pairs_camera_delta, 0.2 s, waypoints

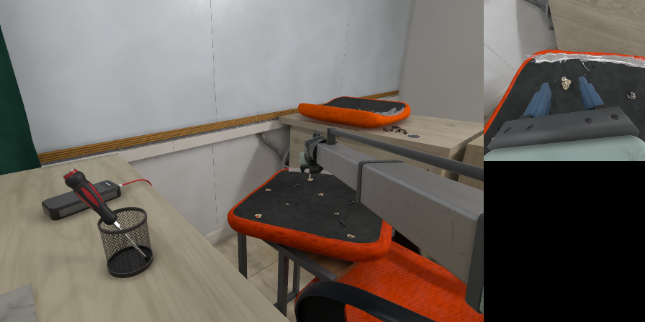R 274 30 1107, 15 33 93, 99 -3 -15, 55. Camera 1133, -2 -94 -34

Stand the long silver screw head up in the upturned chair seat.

position x=-5 y=-26 z=-36 rotation rx=-6.0 ry=-0.2 rz=+1.0 grip=+17
